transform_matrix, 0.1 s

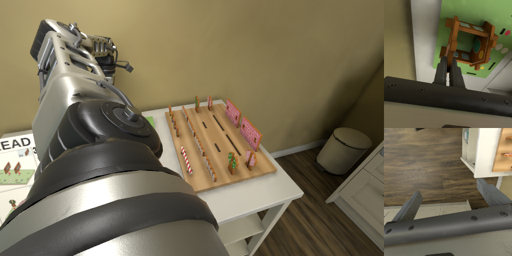R 401 46 347, 0 0 -100, 0 100 0, 110. L 46 794 161, -17 3 -99, -16 -99 0, 7. Base. Head 64 39. Camera 78 77 519, 34 70 -63, 90 -44 0
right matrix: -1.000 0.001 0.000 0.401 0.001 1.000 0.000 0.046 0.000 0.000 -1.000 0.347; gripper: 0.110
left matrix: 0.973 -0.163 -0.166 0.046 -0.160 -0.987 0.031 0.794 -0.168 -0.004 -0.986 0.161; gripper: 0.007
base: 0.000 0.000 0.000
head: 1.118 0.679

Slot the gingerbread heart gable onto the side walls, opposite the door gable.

right matrix: -1.000 0.001 0.000 0.401 0.001 1.000 0.001 0.046 0.000 0.001 -1.000 0.347
left matrix: 0.973 -0.164 -0.164 0.045 -0.161 -0.986 0.031 0.794 -0.167 -0.003 -0.986 0.156; gripper: 0.000
